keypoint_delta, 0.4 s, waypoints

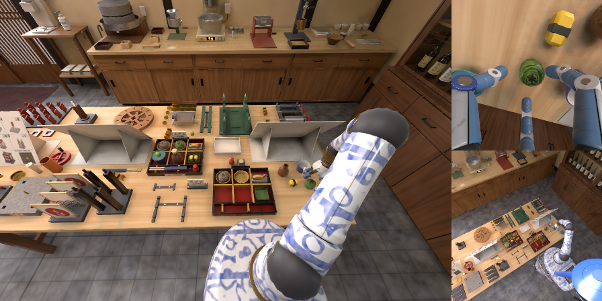R 434 762 431, 1 100 -1, 12 1 99, 64, tips 0 -40 147, 35 20 146, -35 20 146. Base. Camera 825, 0 77 63, 100 0 0

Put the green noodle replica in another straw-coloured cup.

R499515508501500504500499495t500500500i500500500m500500500 B500500500
